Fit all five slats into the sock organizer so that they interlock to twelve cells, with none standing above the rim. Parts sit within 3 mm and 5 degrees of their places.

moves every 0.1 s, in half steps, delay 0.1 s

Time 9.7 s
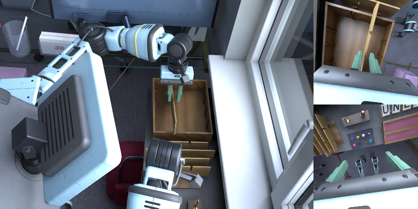C552 R515747364501600500501500400110e495727299 L534787477500596472400500499021e461750513

L501524494
L501514496500500500479
L501506496
hold
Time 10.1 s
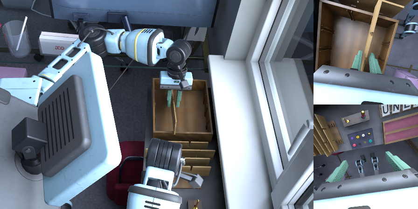C552 R515747364501600500501500400110e495727299 L534792476500596471400500499020e460752514

L500500500
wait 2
L500498500
L500494500
L500488502504500501500
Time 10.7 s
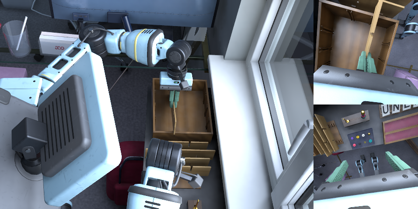C552 R515747364501600500501500400110e495727299 L534792475500596471400500499003e460752514

L500478502510500500500
L499468504516500500500
L501464506523500499500e511472490
L500464508525500500500
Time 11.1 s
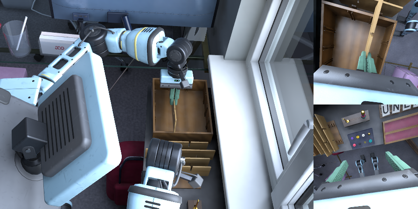C552 R515747364501600500501500400110e495727299 L534787476500597478400500499003e462750513

L500470510524500502500
L499478512522500501500
L500488510516500500500
L499496506510500500500
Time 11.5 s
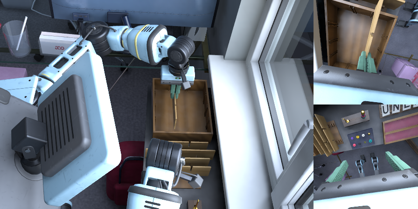C552 R515747364501600500501500400110e495727299 L534781478500600495400500499003e465745510

hold
hold
L502508500
L502518500498498500500
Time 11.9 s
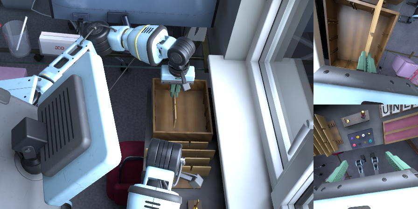C552 R515747364501600500501500400110e495727299 L534780479500600500400500499003e465744510

L500520500
L500516500
L500514500
L500514500
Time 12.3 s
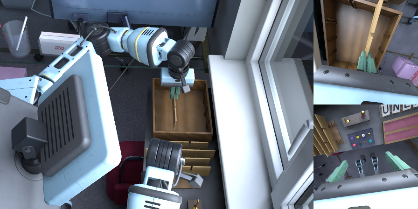C552 R515747364501600500501500400110e495727299 L534784479500600499400500498003e465746510

L500516500
L500518500
L500522500
L500526500
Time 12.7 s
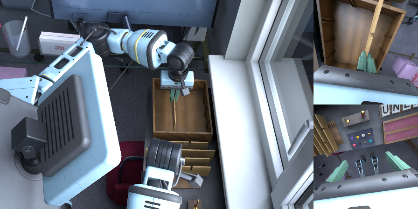C552 R515747364501600500501500400110e495727299 L534788479500600499400500498003e464747511

L500528500
L500530500
L500528500e495502503
L500526500
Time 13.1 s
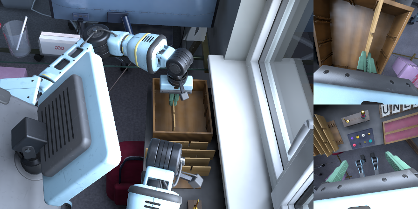C552 R515747364501600500501500400110e495727299 L534794479500600499400500498003e464750511

L500522500
L500520500
L500512500
L500508500
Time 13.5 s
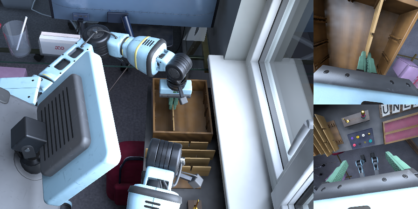C552 R515747364501600500501500400110e495727298 L534799479500600499400500498003e463751511

L500506500
hold
hold
L500500500500500500518
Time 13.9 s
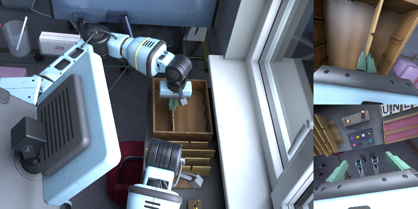C552 R515747364501600500501500400110e495727298 L534800479500600499400500498003e463751511

hold
hold
hold
hold
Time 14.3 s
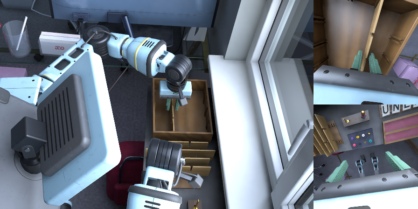C552 R515747364501600500501500400110e495727299 L534800479500600499400500498021e463751511

hold
L500494500
L500482500
L500464500
L500446500
L500444492500506500500
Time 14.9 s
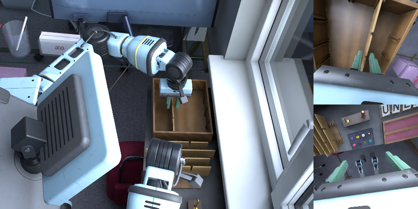C552 R515747364501600500501500400110e495727299 L534796479500600499400500498021e464750511

L501458478500518500500
L506474452502538500500
L511490422502562500500e538486470
L512500398502582500500e547486460
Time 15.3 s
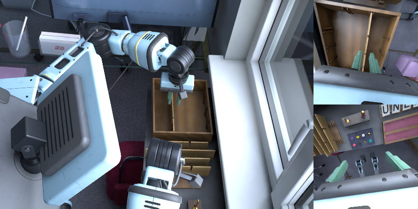C552 R515747364501600500501500400110e495727299 L534787474500600500401500513021e467747509

L514500384500592500500e555490450
L513500378500596500500e560494440
L513504380502598500500e562498433
L514502384502596500500e553496433
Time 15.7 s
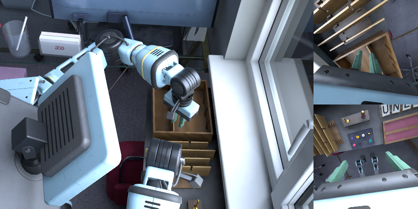C552 R515747364501600500501500400110e495727299 L537787449500600500431500572021e478745498

L512504392500588500500e550496430
L509504414500568500500
L505508446500544500500
L504506474500522500500
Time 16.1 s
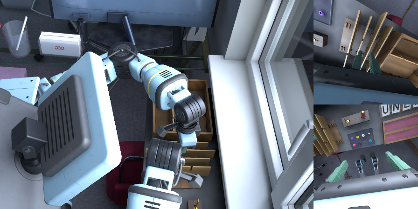C552 R515746364501600500501500400110e495727299 L539787426500600501488499599021e489744483

L502502492500508500500
hold
L500500500
hold
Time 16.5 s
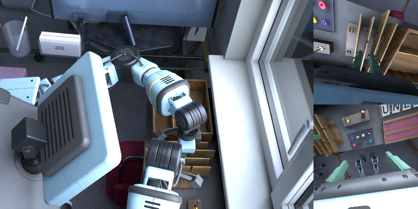C552 R515747364501600500501500400110e495727299 L539788422500600501499499600021e490744481

hold
L500506500498500500500
L500512500
L502524500498500500500
L502534500498500500500
L500538500498500501500
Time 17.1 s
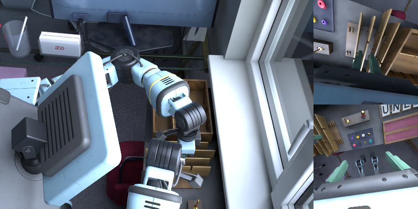C552 R515747364501600500501500400110e495727299 L540791422501600500499500600021e490746481

L500536500
L500528500
L500516500500500500479
L500506500
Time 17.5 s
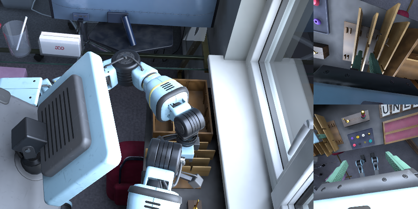C552 R515747364501600500501500400110e495727299 L540799422500600499499501600021e490750482

hold
hold
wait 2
L500498500
L500490500
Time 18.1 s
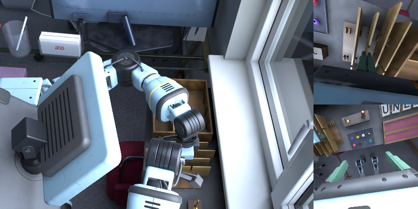C552 R515747364501600500501500400110e495727299 L540799422500600499499501600003e490751482

L500478500
L500456500e499472498
L500436500
L498426500
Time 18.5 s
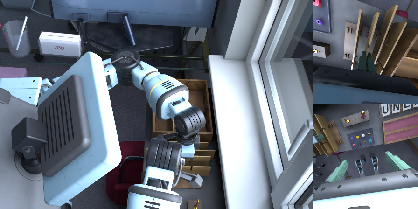C552 R515747364501600500501500400110e495727299 L540794422500600499499501600003e490748482

L498430500
L500450502500496500500
L501470506500492500500
L501486515500482500500
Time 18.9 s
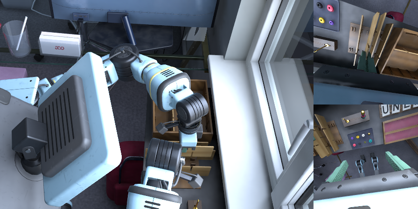C552 R515746364501600500501500400110e495727299 L539780422500600499498501600003e490741480

L500494525500470500500
L501500537500454500500e484492525
L501500548500438500500
L502500560498424500500
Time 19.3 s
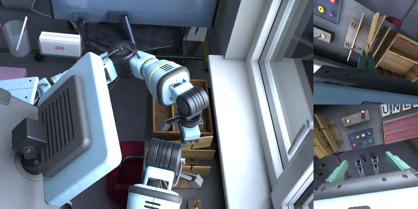C552 R515747364501600500501500400110e495727299 L540778428500600499475501597003e488740483

L501502570498414500500
L502502575500408500500e469500542
L502500577500404500500e470496538
L502498577500402502500e473500537
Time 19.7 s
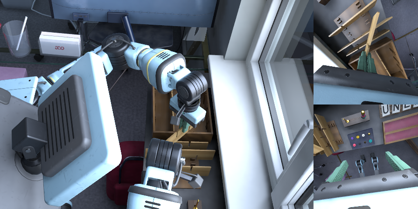C552 R515747364501600500501500400110e495727299 L540778442501600499422501563003e482740492

L501500579500402502500e472502530
L501500579500402500500e470502532
L500500576500400500500e473502528
L500500576500400500500e473498524
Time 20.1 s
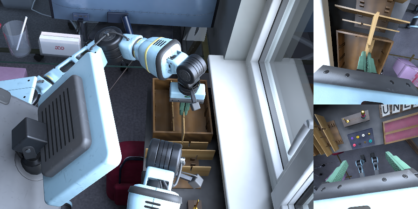C552 R515747364501600500501500400110e495728299 L541778460501600499400501493003e476741500

L502500577500402500500
L502500577500404502500
L502500575500406502500
L502500568500412500500e480498514
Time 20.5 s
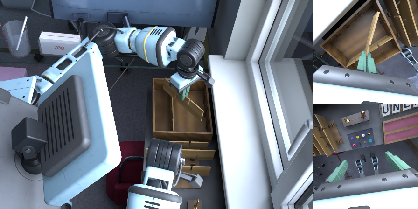C552 R515747364501600500501500400110e495727299 L541778477500600499432500427003e471741505

L501500562500422500500
L500502549500438500500
L501506537500452500500
L502506525500468500500
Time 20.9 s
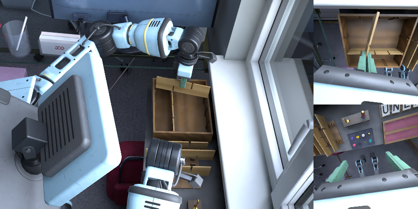C552 R515747364501600500501500400110e495727299 L542779490500600499484499401003e468741507

L501506515500482500500
L501504506500492500500
hold
hold
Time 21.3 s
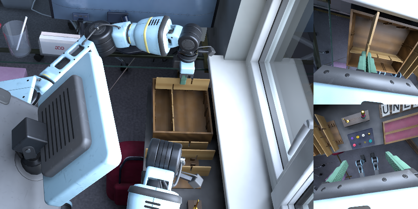C552 R515747364501600500501500400110e495727299 L542780494500600499501499400003e467742508

L500500498500500500500
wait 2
L498508500
L496518501502500500500
L498520501
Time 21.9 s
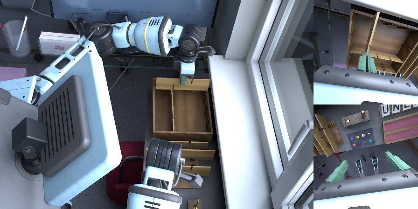C552 R515747364501600500501500400110e495727299 L542781494500600499501499400003e467742508

L500516500
L500514500
L500514500
L500516500
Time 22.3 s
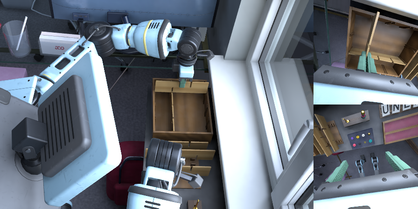C552 R515747364501600500501500400110e495727299 L541784494500600500501500400003e467744508

L500518500
L500520500
L500524500
L500528500e500502502
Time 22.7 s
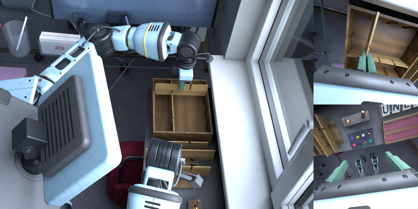C552 R515747364501600500501500400110e495727299 L541788494500600500502500400003e466746509

L502530500
L500528500
L500528500
L500522500
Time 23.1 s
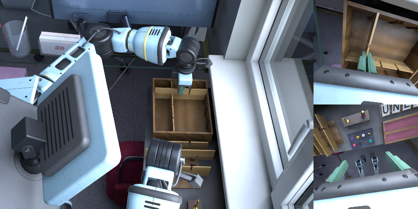C552 R515747364501600500501500400110e495727299 L541795494500600500502500400003e466747509

L500518500
L500512500
L500510500
hold
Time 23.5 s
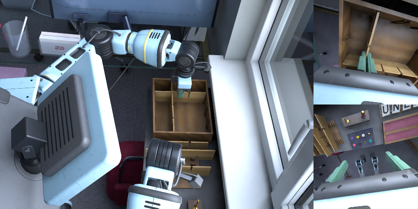C552 R515747364501600500501500400110e495727299 L541799494500600500502500400003e466749510

hold
hold
L500500500500500500518
hold
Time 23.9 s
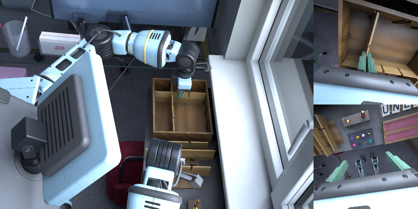C552 R515747364501600500501500400110e495727299 L541800494500600500502500400003e466749510

hold
L500500500
hold
hold
L500494500
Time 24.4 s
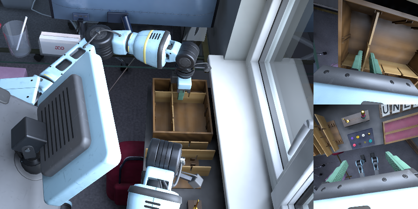C552 R515747364501600500501500400110e495727299 L541800494500600500502500400021e466749510

L500482500
L500466500
L498450500
L498448491
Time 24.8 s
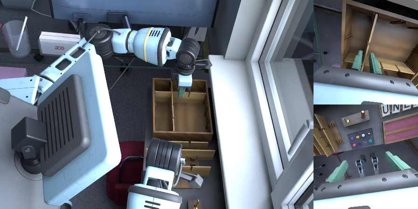C552 R515747364501600500501500400110e495727299 L541794494500600500502500400021e466748510

L499460477
L499476452
L499490421e518488486
L496498396e526484479
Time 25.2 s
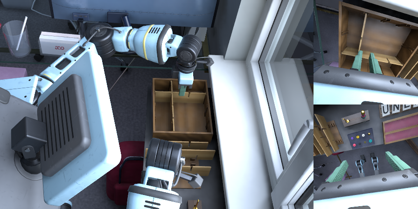C552 R515747364501600500501500400110e495727299 L541787487500600500502500400021e467745508

L496500382
L497500378
L497504378498500501500
L497504384e539492458
